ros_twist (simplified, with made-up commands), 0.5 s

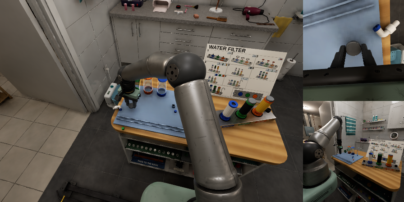R 499 397 47, 0 0 -100, 17 98 0, 35. Base. Camera 8 168 713, 63 14 -77, 22 -98 0

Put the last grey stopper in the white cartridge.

twist: {linear: {x: 0.017, y: -0.206, z: 0.091}, angular: {x: 0.00, y: 0.00, z: 0.00}}
gripper: {position: 0.030}
cmd_vel: {linear: {x: 0.000, y: 0.000}, angular: {z: 0.000}}
